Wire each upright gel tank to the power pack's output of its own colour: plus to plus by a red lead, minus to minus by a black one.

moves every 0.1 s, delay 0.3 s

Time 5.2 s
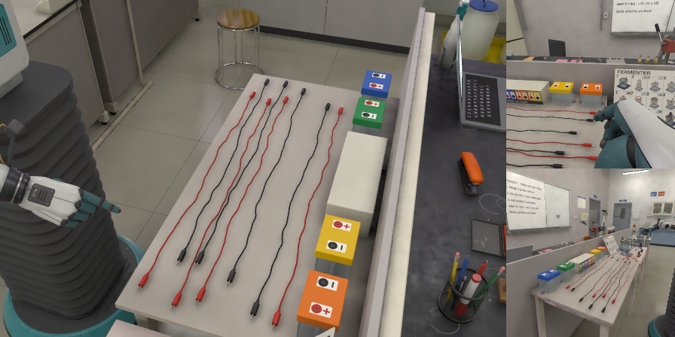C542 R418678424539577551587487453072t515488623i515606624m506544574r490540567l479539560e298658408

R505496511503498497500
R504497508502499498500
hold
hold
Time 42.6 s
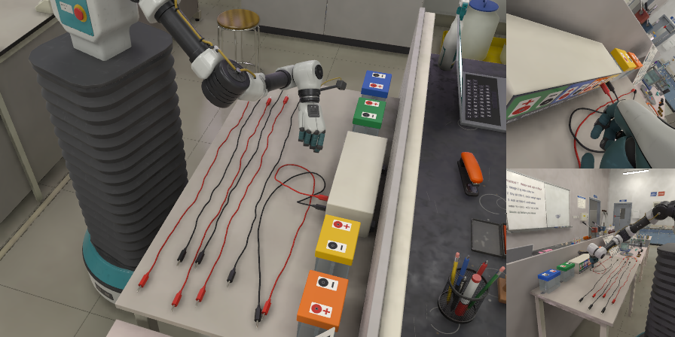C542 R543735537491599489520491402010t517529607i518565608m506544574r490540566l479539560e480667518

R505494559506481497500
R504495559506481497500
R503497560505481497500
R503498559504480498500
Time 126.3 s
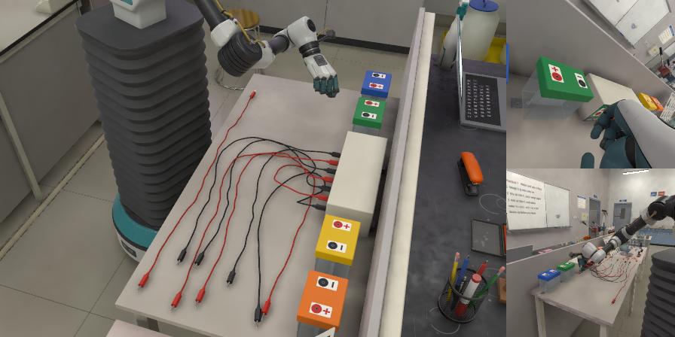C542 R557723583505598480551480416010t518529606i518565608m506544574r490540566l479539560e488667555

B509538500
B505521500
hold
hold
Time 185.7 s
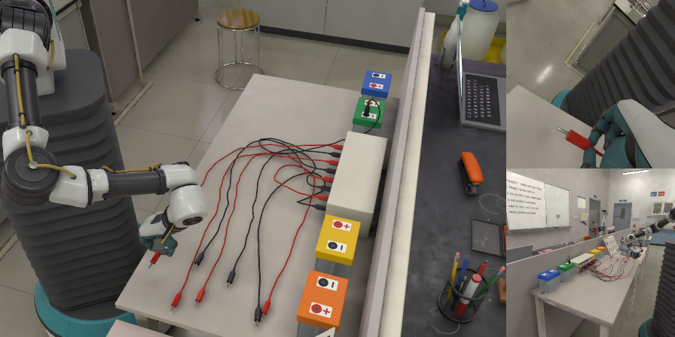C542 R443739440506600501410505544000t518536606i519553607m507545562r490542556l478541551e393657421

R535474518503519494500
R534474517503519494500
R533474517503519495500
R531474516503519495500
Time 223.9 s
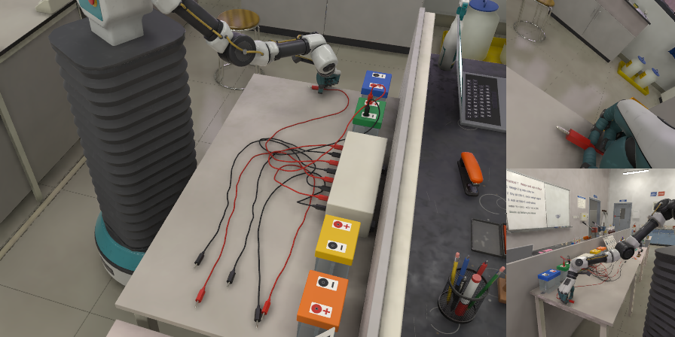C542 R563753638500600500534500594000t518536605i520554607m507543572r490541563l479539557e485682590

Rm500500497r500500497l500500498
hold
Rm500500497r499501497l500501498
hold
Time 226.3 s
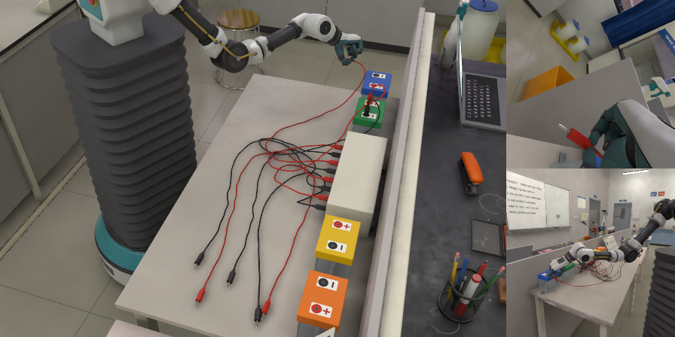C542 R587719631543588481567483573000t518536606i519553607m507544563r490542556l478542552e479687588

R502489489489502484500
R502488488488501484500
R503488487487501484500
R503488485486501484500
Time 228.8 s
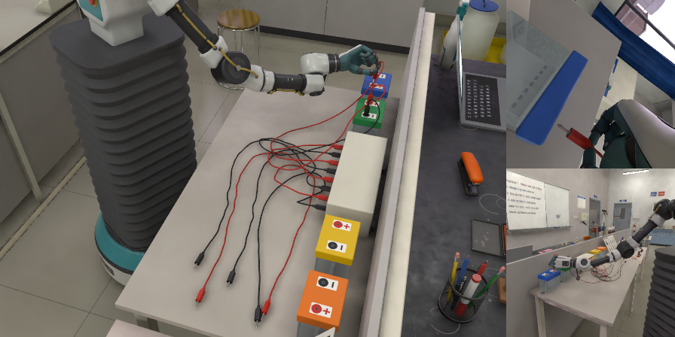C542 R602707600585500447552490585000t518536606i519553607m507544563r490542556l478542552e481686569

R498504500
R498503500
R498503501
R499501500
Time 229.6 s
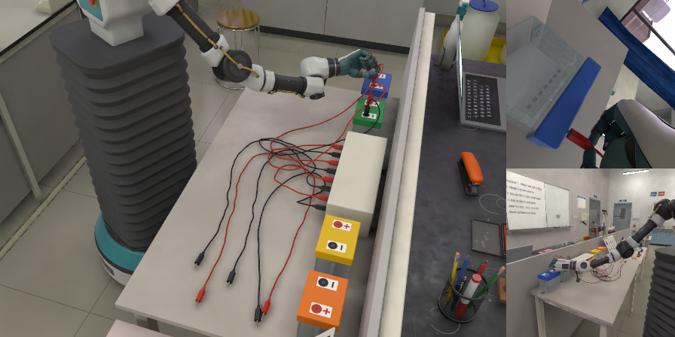C542 R602710601585496447552495585000t518536606i519553607m507544563r490542556l478542552e482686571

Rt501506497i501494497r500501500
R498502501t501510495i502491495m500500501
R498504501t501512494i502489494m500501500
R498507501
R498510500t502512494r500500499
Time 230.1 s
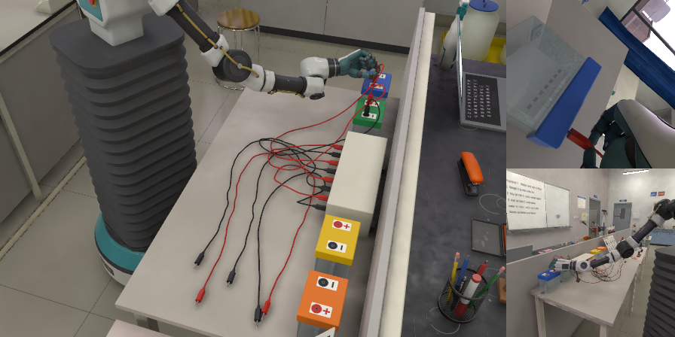C542 R602710600585496447552495585000t518536606i519553607m507544563r490543556l478542552e482686570

R498511500i502488493
R497512500499500501500l500500499
R497513499
R497513499
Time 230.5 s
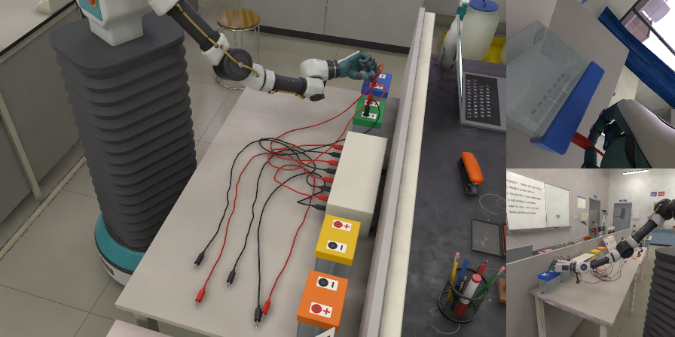C542 R602712601585496447552494585000t517537605i520553608m507545563r490543556l478542551e483685572

R497513499
hold
hold
R498511500
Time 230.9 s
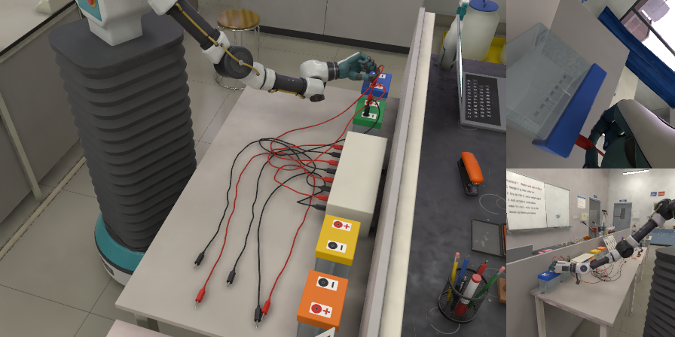C542 R602713601585495447552494585000t515538605i519554608m507545563r490543556l478542551e484684573

R497512499
R497514499
R497515499
R497515499
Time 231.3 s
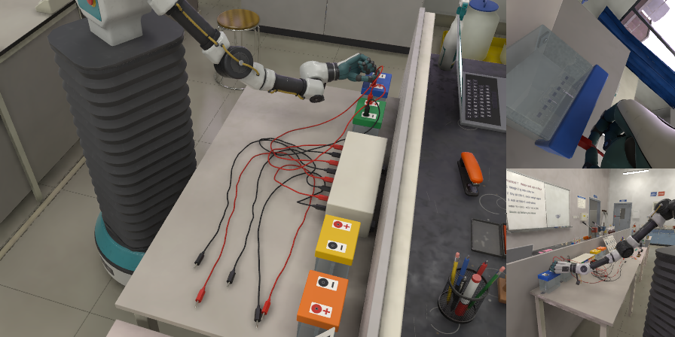C542 R602714601585495447552494585000t515538606i519554608m507545563r490543556l478542551e484684573

hold
hold
R498509499
R498504499
R498498499
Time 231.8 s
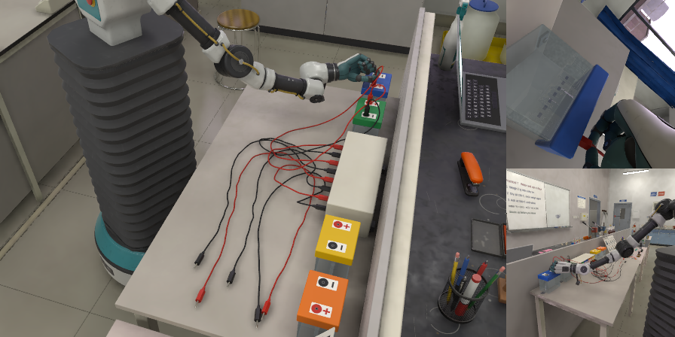C542 R602714601585495447552493585000t515538605i519554609m507545563r490543556l478542551e484684574

R498494500
R498493500
hold
hold
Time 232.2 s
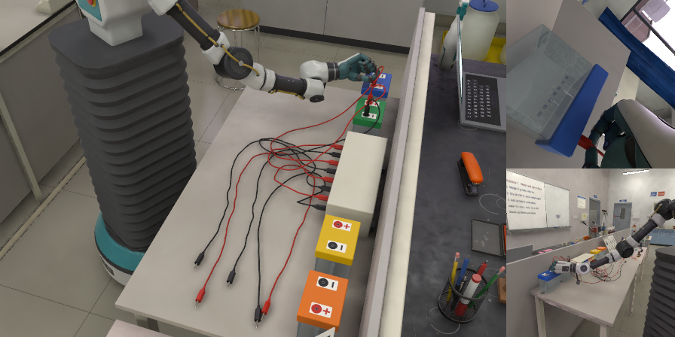C542 R602714601585496447552495585000t516538605i519554608m507545563r490543556l478542551e483685572

hold
R498496500t501510495i502490493m500500501r500500501l500500501
R497498500t501503498i501498497m500500503r500499504
R496498501t500494500i499508499m500499506r500498508l501498505
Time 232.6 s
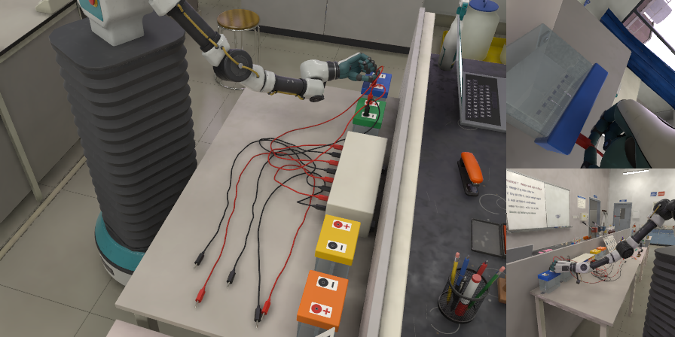C542 R602714601585497447552496585000t517538605i519553608m507545563r490543556l478542551e482686571

R493497503t500491502i498511500m500498508r500499505l501498507
R488496505t500491503i498511501m499499508
R482495506499500501500t500496501i499506501r500500502l500499504
R474492502498500502500i500501500l500500502
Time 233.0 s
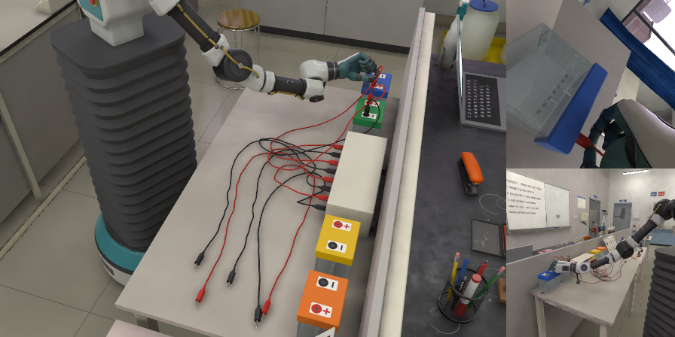C542 R602713601585496447552496585000t518536605i519556607m507545566r490541560l478541553e482686571

R467488495496499504500m500500501r500500502
R462485485493498506500r500500502
R461482478491496508500l501500500
R466481477491495510500r500499501
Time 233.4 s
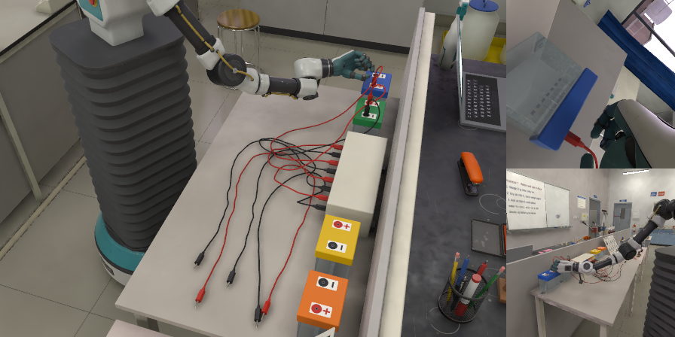C542 R596712602585496448552497585011t518529607i518566608m506544574r490541564l478539559e477689569

R472481479491495510500
R479483482490495512500
R486485485490495513500
R493487490489495515500
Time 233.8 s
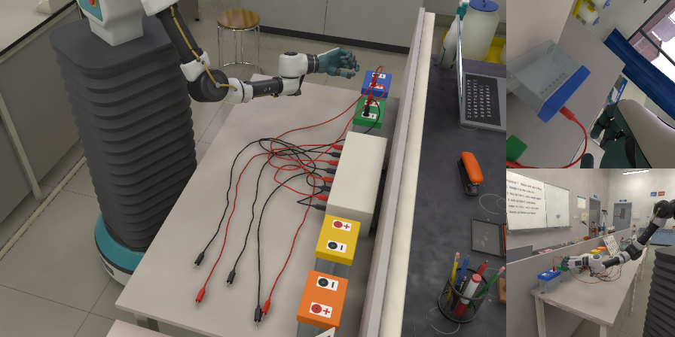C542 R582706595588501452547511587011t518529607i518565608m506543574r490541566l479539560e464693553

R499490493489494516500
R504492496489494516500
R507493498490494516500
R509493499490494516500
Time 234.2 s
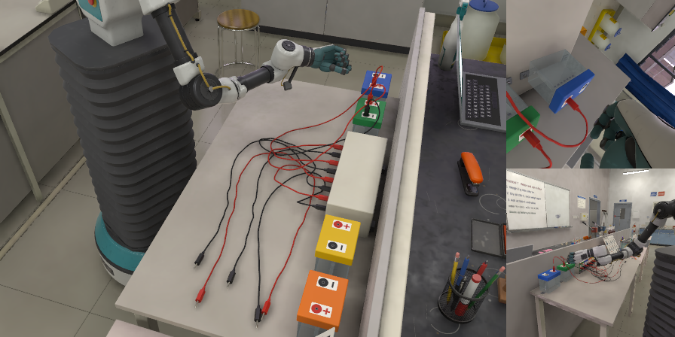C542 R576701589590510458537530588011t518529607i518565608m506543574r490540566l479539559e462689541

R511490499490493517500
R511489498491493516500
R510487498492494514500
R507489498494495511500
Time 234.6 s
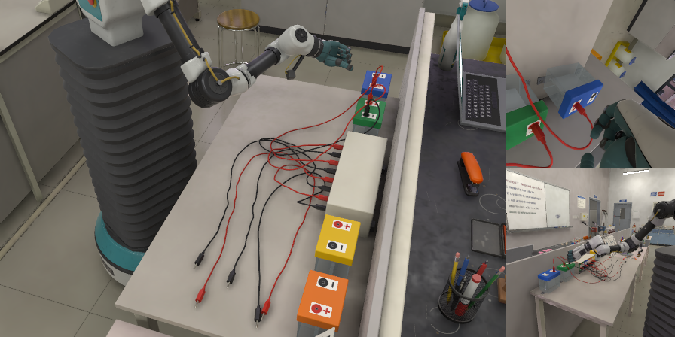C542 R578699587590524464521549584011t518529607i518565608m506543574r490540566l479539559e470683538

R505490499495496508500
R503493499497497505500
R501496500499499503500
hold
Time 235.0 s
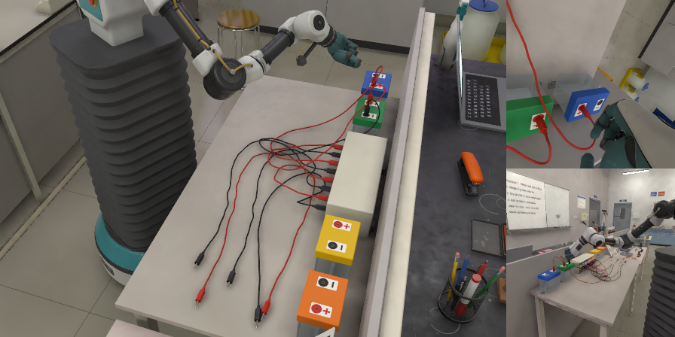C542 R583696587587537468503561579011t518529607i518565608m506543574r490540566l479539559e479676539

hold
hold
hold
hold
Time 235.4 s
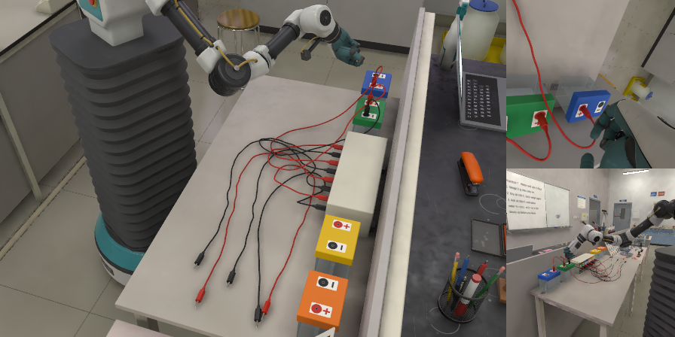C542 R583694586586540469498563577011t518529607i518565608m506543574r490540566l479539559e482675540

hold
R500499501
hold
hold
R499498501
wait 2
B497499498
B490496496
B482493492
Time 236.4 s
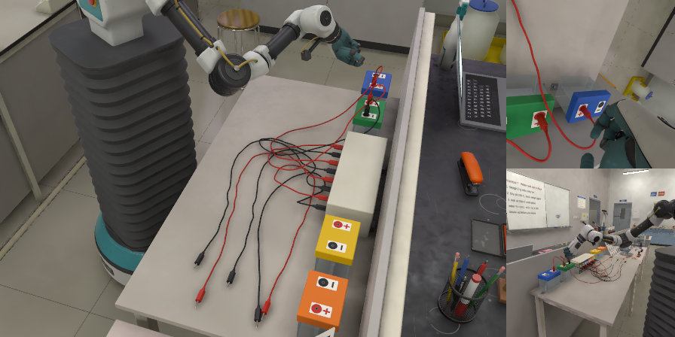C542 R584695586586540469498563577011t518529607i518565608m506543574r490540566l479539559e482675540

B475489489
B468487485
B461485483
B456483481
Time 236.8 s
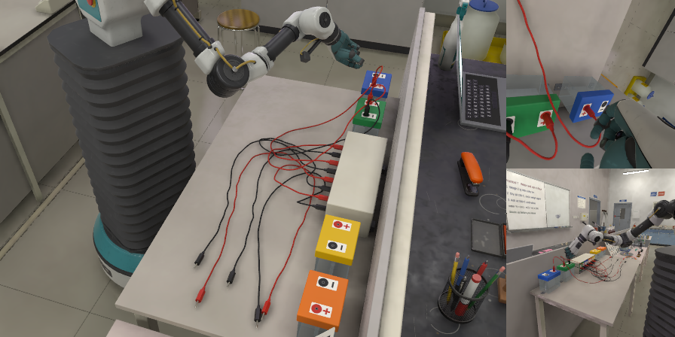C542 R582695582586540468499563577011t518529607i518565608m506543574r490540566l479539559e479675535

B453481479
B450480477
B449480477
B450480477
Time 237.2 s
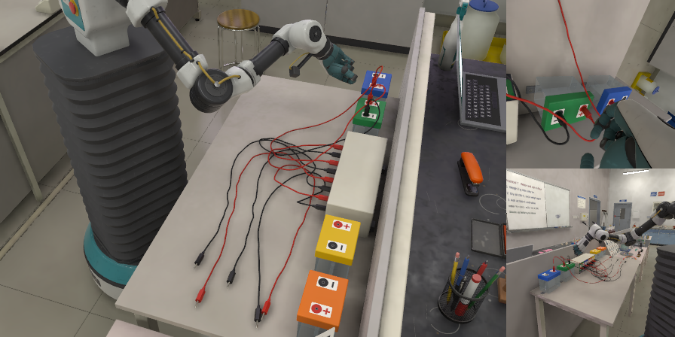C542 R573695558584540464503563577011t518529607i518565608m506543574r490540566l479539559e468674517

B451481478
B453482479
R499498502 B458484481
B463485483
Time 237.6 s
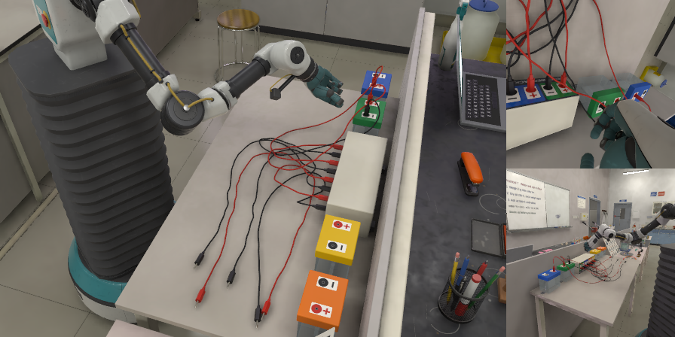C542 R559695527582540459508563577011t518529607i518565608m506543574r490540566l479539559e452675493

B470488486
B476490489
B484493493
B491496496
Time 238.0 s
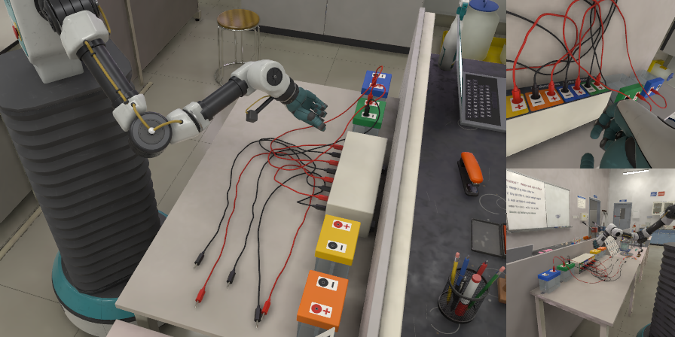C542 R545694501579540454512563577011t518529607i518565608m506543574r490540566l479539559e437675474

hold
hold
hold
hold
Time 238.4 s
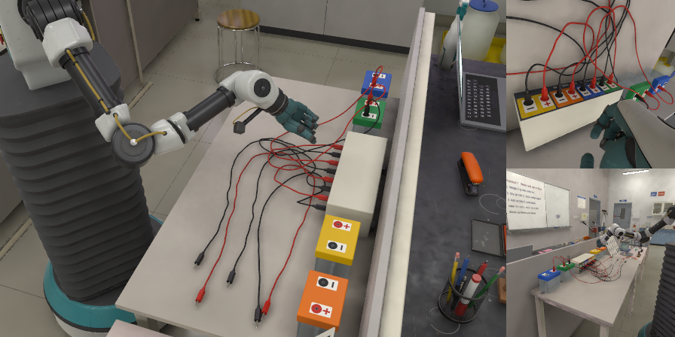C542 R539694490578540452514563576011t518529607i518565608m506543574r490540566l479539559e430675466

hold
hold
hold
hold
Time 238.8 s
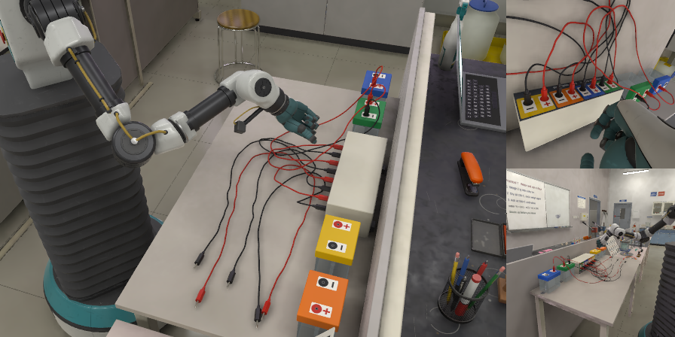C542 R539695491578540452514563576011t518529607i518565608m506543574r490540566l479539559e430675465

R499499501
R498501500500499502500
R497504498500497504500
R494508495501494507500
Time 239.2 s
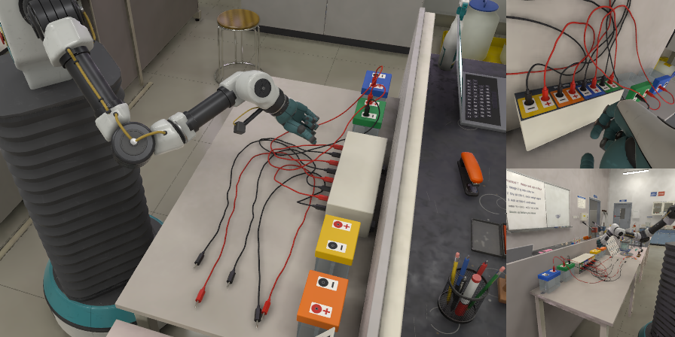C542 R539695490578540452514563576011t518529607i518565608m506543574r490540566l479539559e430675465

R491513493501492509500
R487517490502491512500
R485520488502489515500
R482520486502489516500
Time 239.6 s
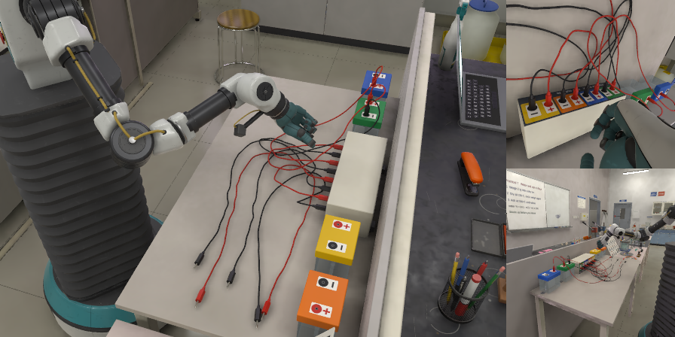C542 R538698489578546457506563577011t518529607i518565608m506543574r490540566l479539559e430673463

R479520486502489516500
R475520485501489517500
R473520484501488517500
R470520483501488517500
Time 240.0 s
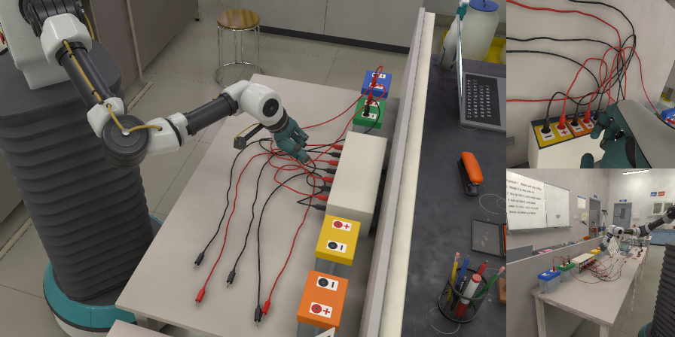C542 R532707484573561468483561578011t518529607i518565608m506543574r490540566l479539559e430663454

R468520481501489517500
R466519480500489517500
R464519479500489517500
R463519479500488516500
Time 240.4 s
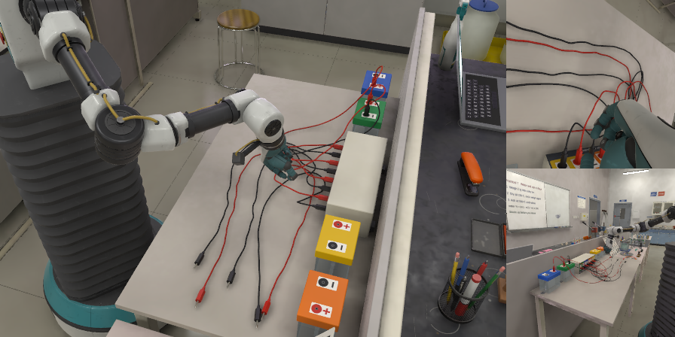C542 R521716478561576480458553573011t518529607i518565608m506543574r490540566l479539559e429653448

R461519478501488516500
R459518477501488516500
R458517477500488516500
R457517476500488516500
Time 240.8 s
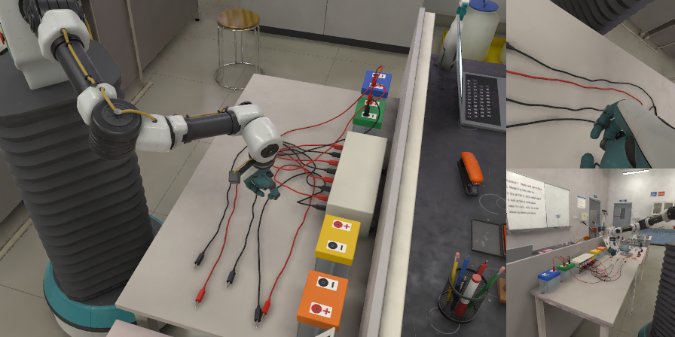C542 R507725469546588488436542565011t518529607i518565608m506543574r490540566l479539559e429647445

R455517476500488516500
R454516476501489517500
R455515477501489516500
R458516480501490515500
